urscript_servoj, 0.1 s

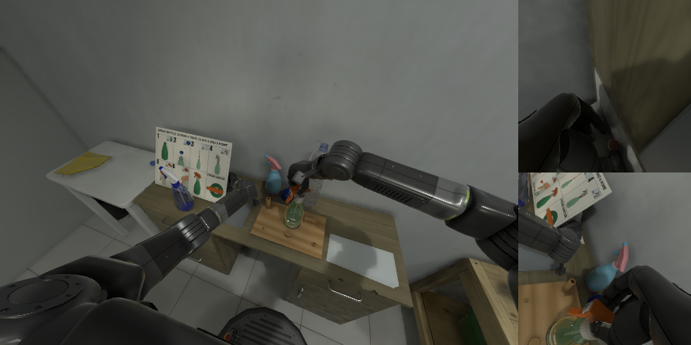R joints 82 26 -85 100 62 -61 34, 487 20 241, 0 0 -100, 72 70 0, 17, tips 15 31 124, 20 63 125, 4 62 125, -12 59 121, -28 60 109. L joints 40 13 -39 45 -34 -69 25, 590 379 20, -13 85 -52, -99 -13 5, 17, tips 15 -25 124, 14 -69 125, 6 -43 74, -10 -40 66, -21 -39 59. Torso joints 342. Base. Head 17 43. Camera 78 25 688, 69 22 -69, 30 -95 0
servoj([1.4264, 0.4487, -1.4825, 1.7367, 1.0904, -1.0590, 0.5934]) # right
rq_move(211) # right
set_thumb([0.015, 0.031, 0.124]) # right
set_index([0.020, 0.063, 0.125]) # right
set_middle([0.004, 0.062, 0.125]) # right
set_ring([-0.012, 0.059, 0.121]) # right
set_little([-0.028, 0.060, 0.109]) # right
servoj([0.7062, 0.2187, -0.6873, 0.7776, -0.5901, -1.2035, 0.4358]) # left
rq_move(211) # left
set_thumb([0.015, -0.025, 0.124]) # left
set_index([0.014, -0.069, 0.125]) # left
set_middle([0.006, -0.043, 0.074]) # left
set_ring([-0.010, -0.040, 0.066]) # left
set_little([-0.021, -0.039, 0.059]) # left
set_torso([0.342])
set_base([0.000, 0.000, 0.0000])
set_head([0.3017, 0.7489])

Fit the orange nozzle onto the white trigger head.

rq_move(250) # right
set_thumb([0.015, 0.066, 0.108]) # right
set_index([0.020, 0.043, 0.117]) # right
set_middle([0.005, 0.051, 0.120]) # right
set_ring([-0.012, 0.053, 0.119]) # right
servoj([0.6984, 0.2288, -0.6869, 0.7802, -0.5886, -1.1888, 0.4370]) # left
set_thumb([0.015, -0.024, 0.124]) # left
set_index([0.013, -0.069, 0.125]) # left
set_little([-0.021, -0.039, 0.060]) # left
